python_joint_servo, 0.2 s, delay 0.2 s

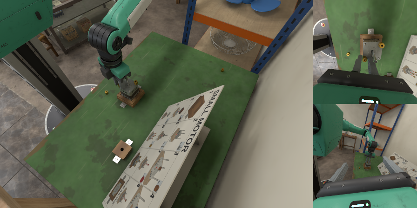R joints -27 48 43 132 -37 76 -83, 323 -309 329, 14 99 -7, 90 -10 42, 110. L joints 87 31 -102 117 -98 79 168, 464 73 100, -1 -1 -100, 99 -16 0, 20. Torso joints 644. Base. Camera 795 -177 617, -27 42 -87, 84 54 0
right.servo_j([-0.463, 0.839, 0.756, 2.311, -0.654, 1.319, -1.442])
right.gripper.move(0.110)
left.servo_j([1.518, 0.535, -1.775, 2.034, -1.713, 1.380, 2.928])
left.gripper.move(0.020)
torso.move(0.644)
base.move(0.000, 0.000, 0.000)

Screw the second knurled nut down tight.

left.servo_j([1.529, 0.529, -1.786, 2.031, -1.704, 1.371, 2.380])
left.gripper.move(0.001)
